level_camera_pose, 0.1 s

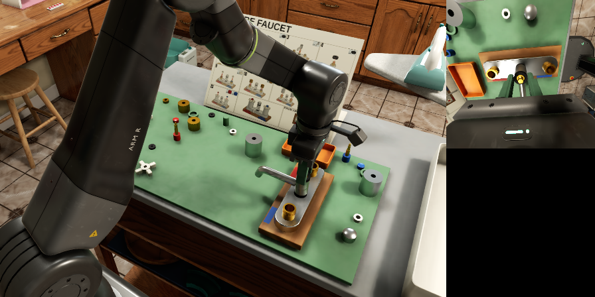R 178 596 593, 0 100 0, -49 0 -87, 29. Base. Camera 715, 0 66 75, 100 0 0
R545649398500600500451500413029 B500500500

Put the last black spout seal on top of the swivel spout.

R545649398500600500451500413040
